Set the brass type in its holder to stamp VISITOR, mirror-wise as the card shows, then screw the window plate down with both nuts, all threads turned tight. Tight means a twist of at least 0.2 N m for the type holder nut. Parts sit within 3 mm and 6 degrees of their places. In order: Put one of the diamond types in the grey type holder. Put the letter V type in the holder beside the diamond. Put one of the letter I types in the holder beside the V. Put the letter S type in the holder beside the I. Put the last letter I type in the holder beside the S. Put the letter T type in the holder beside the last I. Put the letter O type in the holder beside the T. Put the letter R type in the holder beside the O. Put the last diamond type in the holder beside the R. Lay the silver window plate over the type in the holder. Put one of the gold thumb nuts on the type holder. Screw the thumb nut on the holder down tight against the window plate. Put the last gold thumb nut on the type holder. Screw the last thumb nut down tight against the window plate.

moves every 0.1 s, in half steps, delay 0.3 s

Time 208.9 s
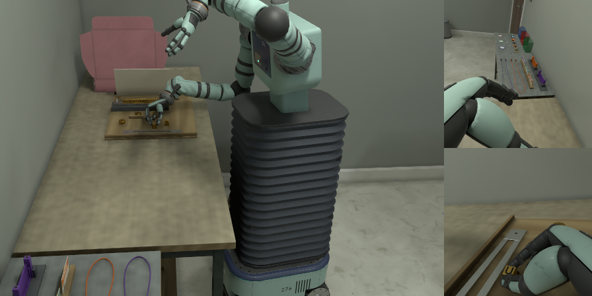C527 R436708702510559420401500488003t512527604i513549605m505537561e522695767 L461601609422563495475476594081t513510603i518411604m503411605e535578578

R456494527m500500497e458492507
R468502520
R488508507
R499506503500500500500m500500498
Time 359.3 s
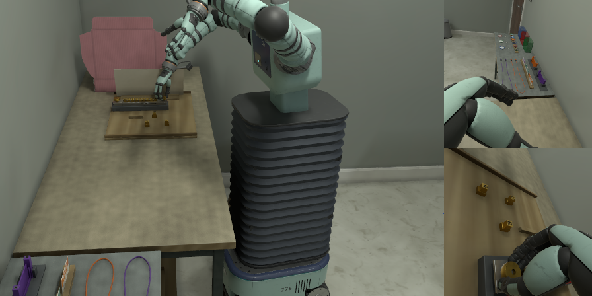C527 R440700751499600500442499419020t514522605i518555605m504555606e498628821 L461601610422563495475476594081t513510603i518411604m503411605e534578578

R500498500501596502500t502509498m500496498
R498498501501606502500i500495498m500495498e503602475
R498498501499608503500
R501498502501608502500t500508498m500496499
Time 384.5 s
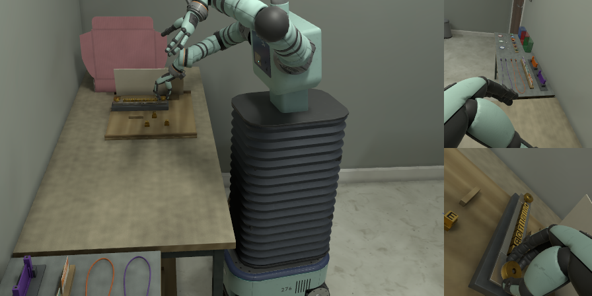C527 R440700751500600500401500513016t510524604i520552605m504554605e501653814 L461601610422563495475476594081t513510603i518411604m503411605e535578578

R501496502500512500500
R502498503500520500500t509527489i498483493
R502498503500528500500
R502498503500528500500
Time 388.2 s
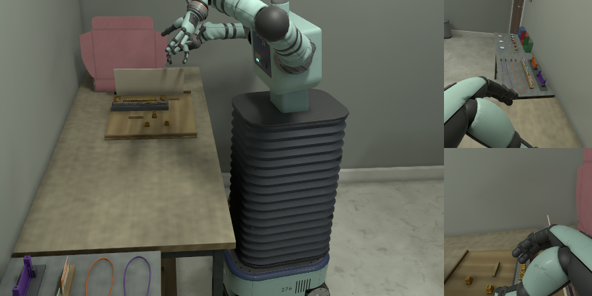C527 R454663760491557418401500511044t512511605i518567605m504568605e548643825 L461601610422563495475476594081t513510603i518411604m503411605e534578578

hold
hold
hold
hold
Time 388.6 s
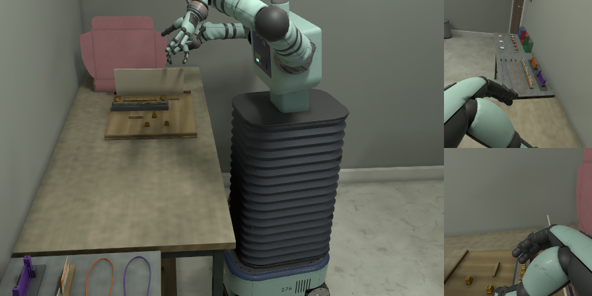C527 R454663760491557418401500511044t512511605i518567605m504568605e548643825 L461601610422563495475476594081t513510603i518411604m503411605e534578578

done
